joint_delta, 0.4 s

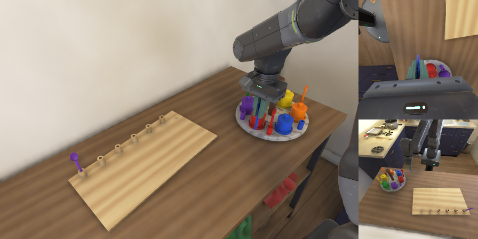R joints 14 28 95 1 57 66, 465 -165 172, 0 1 -100, 98 18 0, 8. Torso joints 503. Base. Camera 99 313 631, 68 -36 -64, -52 -85 -7

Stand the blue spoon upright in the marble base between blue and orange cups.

R631533446496522380493 B500500500
